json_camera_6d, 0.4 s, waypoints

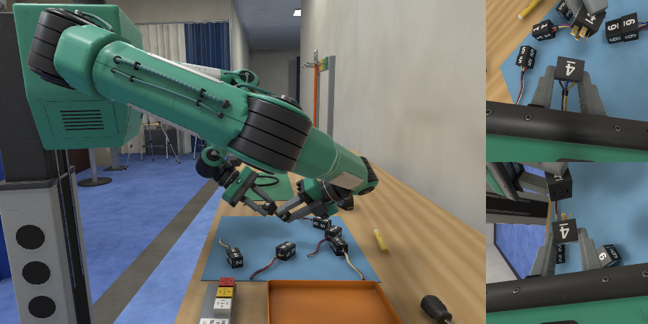R 112 136 856, -75 50 44, 66 62 43, 27. L 68 128 932, 79 60 -9, -58 70 -42, 29. Base. Camera 415, -2 -98 -21
{"right": {"position": [0.112, 0.136, 0.856], "rotation": [0.059, -0.609, 0.791, 0.661, 0.618, 0.426], "gripper": 0.027}, "left": {"position": [0.068, 0.128, 0.932], "rotation": [0.196, -0.385, -0.902, -0.577, 0.698, -0.424], "gripper": 0.029}, "base": [0.000, 0.000, 0.000]}

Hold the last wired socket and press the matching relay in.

{"right": {"position": [0.113, 0.135, 0.856], "rotation": [0.060, -0.609, 0.791, 0.660, 0.618, 0.426], "gripper": 0.000}, "left": {"position": [0.075, 0.127, 0.928], "rotation": [-0.038, -0.249, -0.968, -0.629, 0.759, -0.170], "gripper": 0.000}, "base": [0.000, 0.000, 0.000]}
